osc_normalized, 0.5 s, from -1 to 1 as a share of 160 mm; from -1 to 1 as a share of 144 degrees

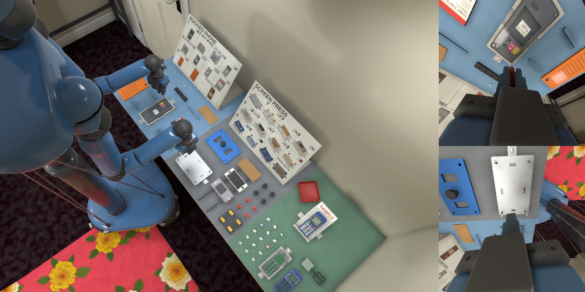R 367 -271 136, 0 0 -100, -99 -15 0, 0. L 460 105 97, 0 1 -100, -52 85 0, 14. Base. Camera 151 -775 1407, 25 31 -92, 79 -62 0

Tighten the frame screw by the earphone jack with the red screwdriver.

[0.000, 0.000, 0.000, 0.000, 0.000, 0.000, 0.99, 0.001, 0.002, 0.031, -0.001, 0.001, -0.014, 0.99, 0.000, 0.000, 0.000]
